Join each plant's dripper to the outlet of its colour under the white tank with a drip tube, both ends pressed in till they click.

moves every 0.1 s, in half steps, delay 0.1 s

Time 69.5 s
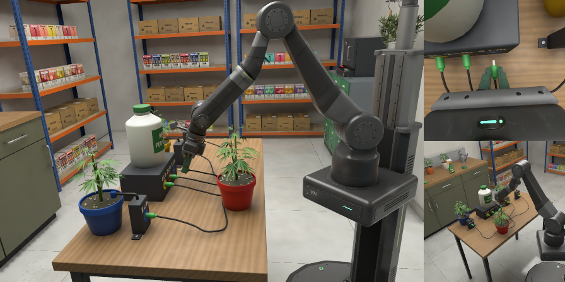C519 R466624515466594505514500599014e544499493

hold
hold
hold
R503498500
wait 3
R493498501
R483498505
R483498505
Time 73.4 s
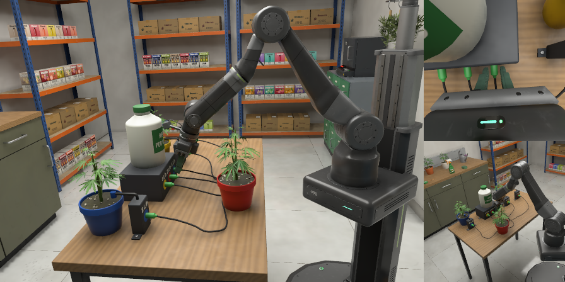C519 R460622516466594505514500599025e542500494

R585448497500500500540
R600454505500500500540
R598450517500500500540
R582450523499500499540
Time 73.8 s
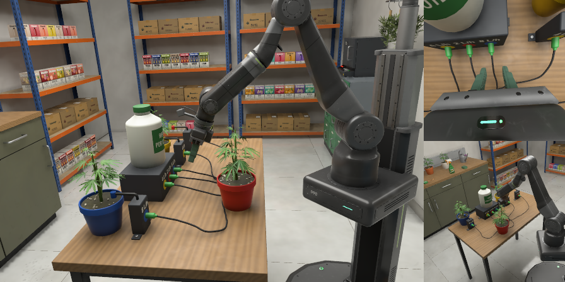C519 R476611515466594505514500599046e558489493

R565456522500500497540
R543470515501500499540
R519486507500500500540
R504496502500500500530
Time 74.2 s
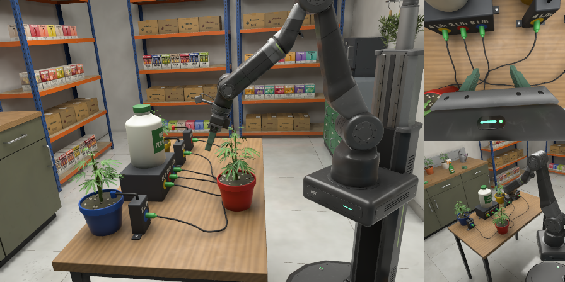C519 R490602520466594505514500599080e573482495

hold
hold
hold
R501500499
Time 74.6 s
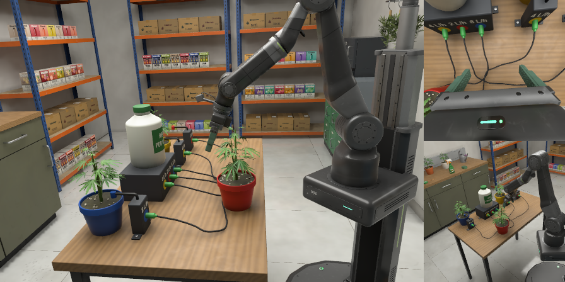C519 R491602520466594505514500599110e573482495

hold
hold
hold
hold
